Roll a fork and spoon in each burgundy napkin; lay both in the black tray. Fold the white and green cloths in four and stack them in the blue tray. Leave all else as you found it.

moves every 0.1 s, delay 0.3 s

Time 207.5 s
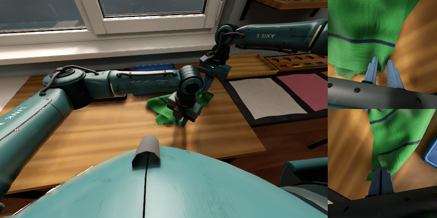C552 R542592350484597480422500563002e599523305 L516607318500600500580501440012e441551307 E494552

L500503500499500500497
hold
hold
hold
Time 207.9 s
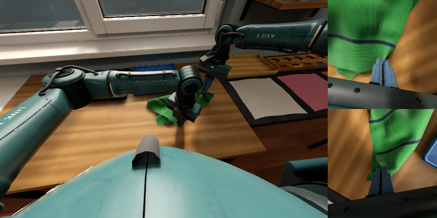C552 R542592350484597480422500563002e599523305 L516607318500600500580500439002e441551307 E494552

hold
hold
hold
hold
L500502499
hold
L500503500
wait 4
R500498500 L500500500
R499495500501501499500 L500496500
R498493499502502499500 L499491500
R498491498502502499500 L498488500500501500500
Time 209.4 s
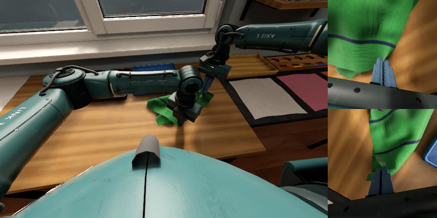C552 R542592350484597480422500563002e599522305 L516607318500600500580500439002e441551307 E494552

R497489498502503498500 L498485500
R496487498503503498500 L498482500500501500500
R495485498503504499500 L498479500500501500500
R495483498502506501500e502489495 L497477500500502500500
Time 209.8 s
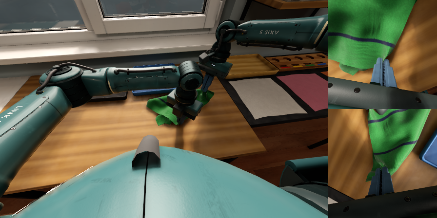C552 R541588349485597483425500566002e599520304 L515602318500600500579500439002e441548307 E494552

R494481498502507501500 L494476501501503500500
R493481497503507500500 L491475502501504501500
R492480497503507500500 L488475504501506501500
R493480498503507501500 L486476505502508502500
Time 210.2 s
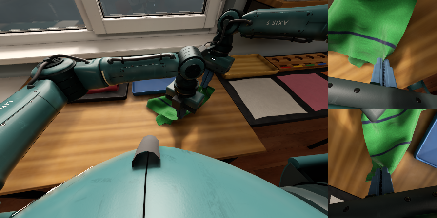C552 R539580348484598489430497572002e600515302 L513591318500600501577500436002e439543308 E494552

R493480498503507501500 L485477505502509502500
R493480497503507501500e501494497 L485477504502509502500e488481499
R493480498503508501500e501489495 L484478505502508502500e487472498
R493480498503508501500 L483478505502508502500e487473497
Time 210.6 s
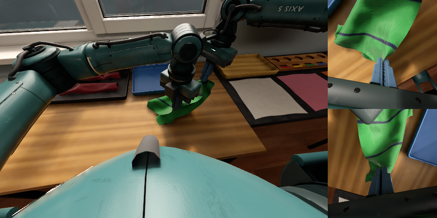C552 R535571347483598495439493579002e601511300 L507580320498600503570504428002e435537308 E494552

R493480497503507500500 L484477504502508502500e489482497
R493480497503507500500 L484477504502508502500e487478495
R493480498503507501500 L484477505502509502500e486472493
R492480498503507501500 L485477505502509502500
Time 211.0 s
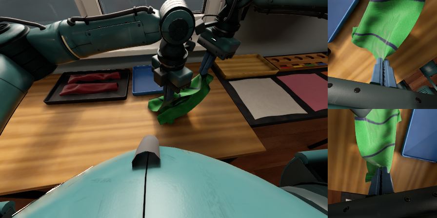C552 R532563346481598502448489585002e601507298 L500570322496600507560508420002e429527307 E494552

R492479498503506500500 L485477505503508502500e489484494
R492479498503506500500 L485477506503508502500e488477491
R492479498504506500500 L485476506503507502500e489476490
R492480498504506500500 L486476507503506501500
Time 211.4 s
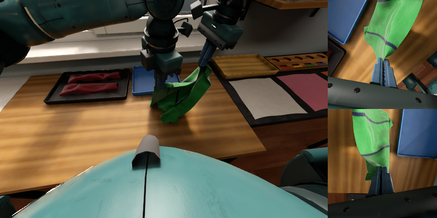C552 R529553344481598508457485589002e600502296 L493560324494599511549513414002e423517304 E494552

R491480498503506500500 L486476507503507501500e489487492
R491479499503506500500 L486476507504507501500e489479488
R491479499503506500500 L487476507504507501500e490480488
R492480498503506501500 L487476507504507501500
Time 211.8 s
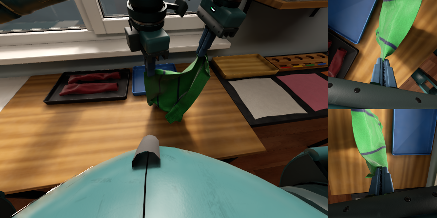C552 R525544343482597515465480592002e598497295 L487549327494598517539518410002e418509300 E494552

R492480498504506501500 L486477508503506501500
R491479498504506500500 L486476508503506502500
R491479498503506500500 L486476507504507502500e492483487
R492480498503506500500 L487476507504507501500e491481485
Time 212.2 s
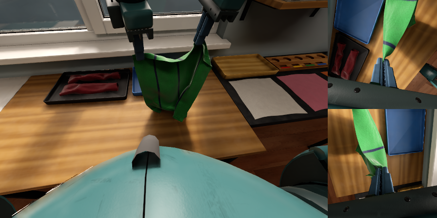C552 R521535343483596521474475593002e595492293 L481539330494597523529523407002e414503296 E494552

R493480498503506500500 L488477506504506501500
R493482499503505500500e491487494 L489479506503506501500
R493484499503504500500 L490482506503505501500
R494486499503504500500 L491484505503504501500
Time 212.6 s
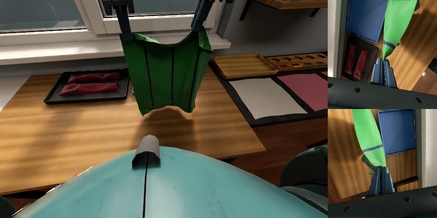C552 R518526342485595527483471594002e591487292 L475528333495596529519529406002e411497291 E494552

R496489499502504500500 L492487504502504500500
R497491499501503500500 L494489503502504500500
R497492499501502500500 L495491503
R498494500501502500500 L497493502501501501500
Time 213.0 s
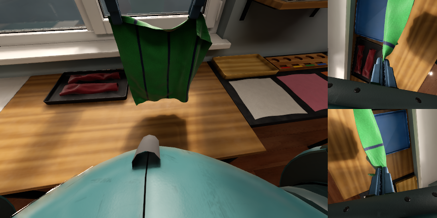C552 R515520341487594532488467594002e587483290 L471521335496594533512533406002e408495289 E494552

R499497500 L498497501
hold
L500500500
hold
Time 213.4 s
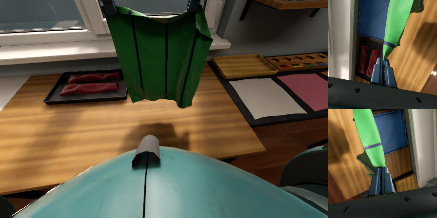C552 R514517341488594533491466594002e586482289 L469518336496594534510534407002e408495288 E494552

L500500500500501500500
hold
hold
E503494
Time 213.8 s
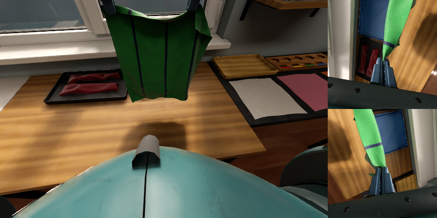C552 R514517341488594533491466594002e586482289 L469518336496594534510534407002e408495288 E494552

E510475
E519453
E523442
E519453
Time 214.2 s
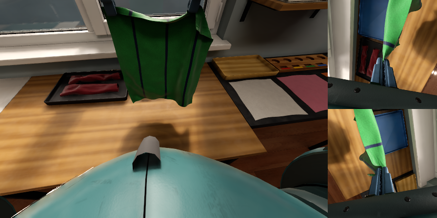C550 R516518340489594533492466594002e587482287 L471518336497594534508534406002e409495289 E495550

hold
hold
hold
hold
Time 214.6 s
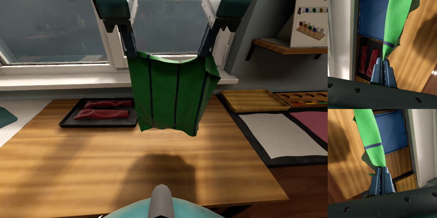C538 R525522336491594534500466594002e591487277 L480523335500594534500534406002e414500294 E500538

hold
hold
hold
hold
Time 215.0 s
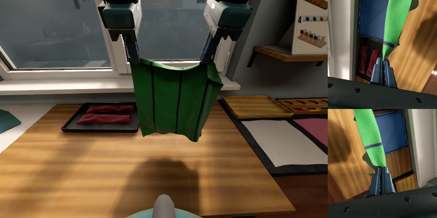C537 R526522335492594534501466594002e591487277 L480523335500594534499534406002e414500294 E500537

hold
hold
hold
hold
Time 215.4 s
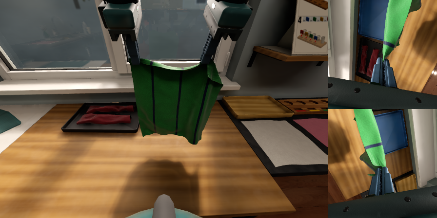C537 R526522335492594534501466594002e591487276 L480523335500594534499534406002e414500294 E500537

hold
hold
hold
hold
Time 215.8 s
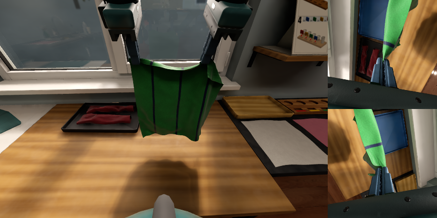C537 R526522335492594534501466594002e591487276 L480523335500594534499534406002e414500294 E500537

hold
hold
hold
hold
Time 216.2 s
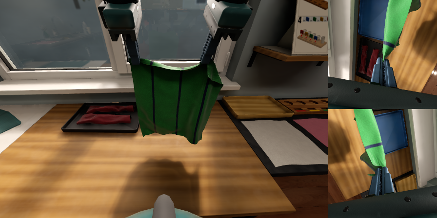C537 R526522335492594534501466594002e591487276 L480523335500594534499534406002e414500294 E500537

hold
hold
hold
hold
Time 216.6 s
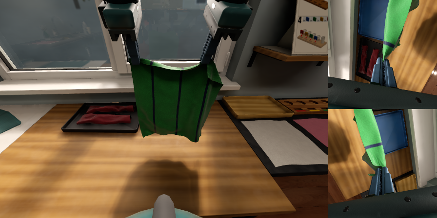C537 R526522335492594534501466594002e591487276 L480523335500594534499534406002e414500294 E500537

hold
hold
hold
hold
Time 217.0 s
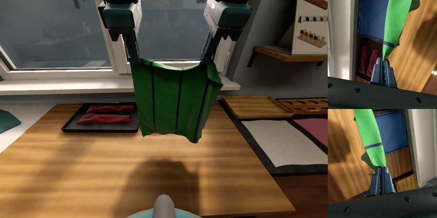C537 R526522335492594534501466594002e591487276 L480523335500594534499534406002e414500294 E500537

hold
hold
hold
hold
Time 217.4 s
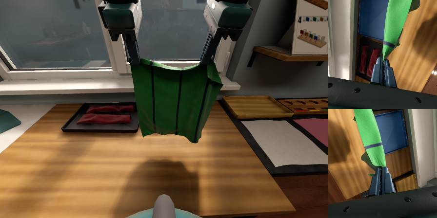C537 R526522335492594534501466594002e591487276 L480523335500594534499534406002e414500294 E500537

hold
hold
hold
hold
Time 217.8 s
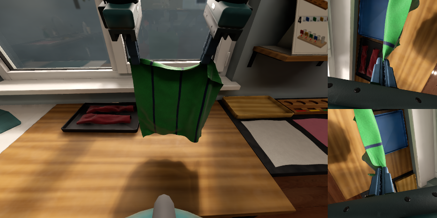C537 R526522335492594534501466594002e591487276 L480523335500594534499534406002e414500294 E500537

B493500500
B478500500
B463500500
B456500500
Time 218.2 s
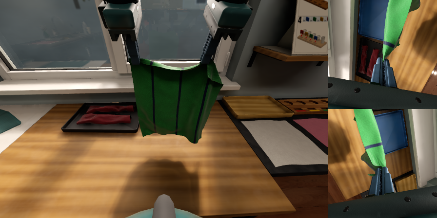C538 R526523335492594533501467594002e591487277 L480523335500594534499534406002e414500294 E500537

B458500500
B469500500
B486500500
hold
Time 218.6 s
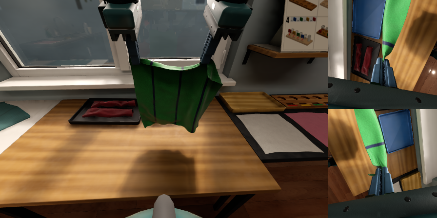C537 R526522335492594534500466594002e591487279 L480523335500594535499535406002e414500296 E500537

hold
hold
L500499498500500500500
hold
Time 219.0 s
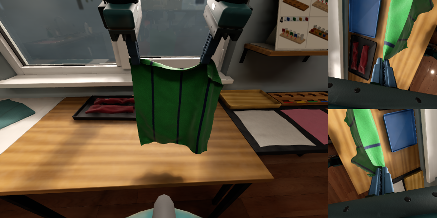C537 R526522335492594534501466594002e591487276 L480523335500594534499534406002e414500294 E500537

hold
hold
hold
hold
